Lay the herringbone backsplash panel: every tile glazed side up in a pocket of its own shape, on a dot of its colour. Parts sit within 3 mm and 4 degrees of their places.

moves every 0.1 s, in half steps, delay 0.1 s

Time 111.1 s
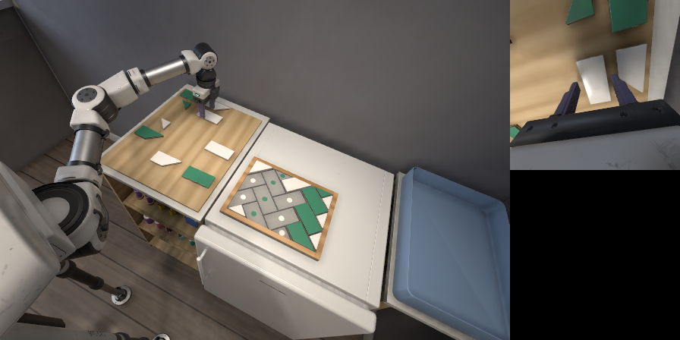C553 R474663438500600500543500590058e403621384

R500518500
R500510500
R500504500
hold
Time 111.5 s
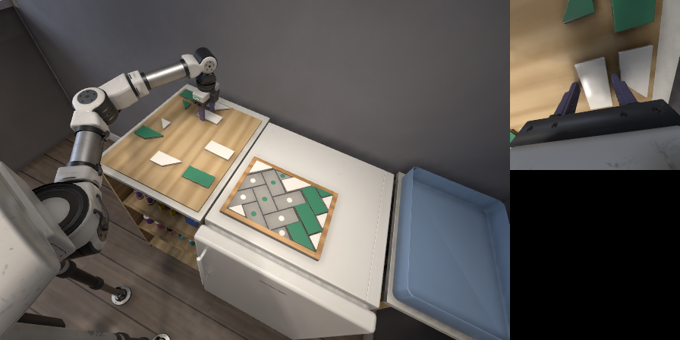C553 R474666438500600500543500590058e403623384

R500500500500500500479
hold
hold
hold
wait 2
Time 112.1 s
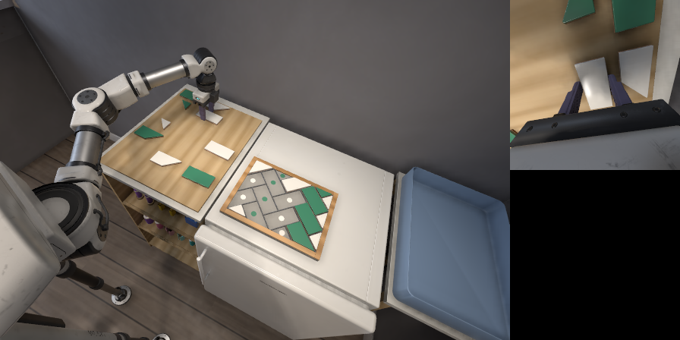C553 R474666438500600500543500590048e403623384

hold
hold
R500486500
R503470499
R507454494
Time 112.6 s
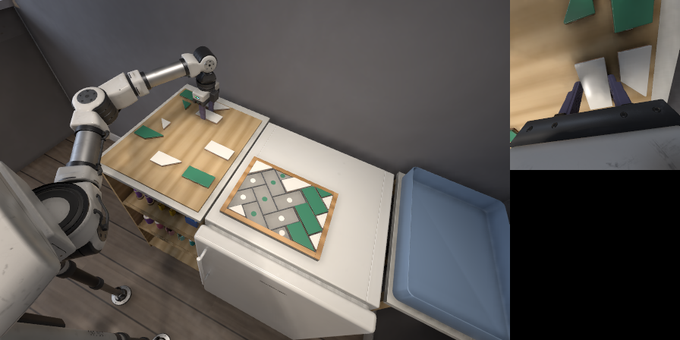C553 R474663438500600500543500590047e403622384

R512448485500496500500
R528454464500490500500e509456493
R548468441500486500500e512454492
R566484420500480500500e517474496
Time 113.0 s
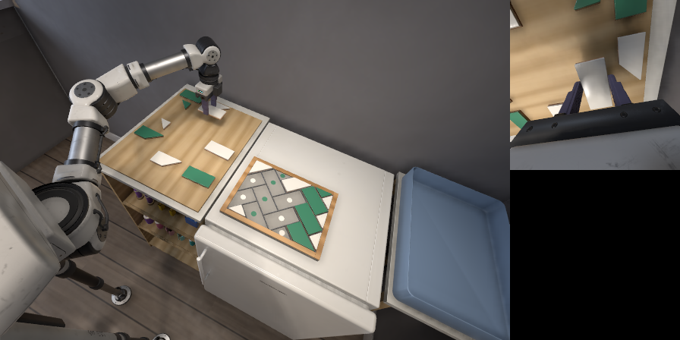C553 R480654430500600501538500593047e405614382

R579496403498476499500
R583498397498476499500
R584498395498476499500
R585500397500474500500
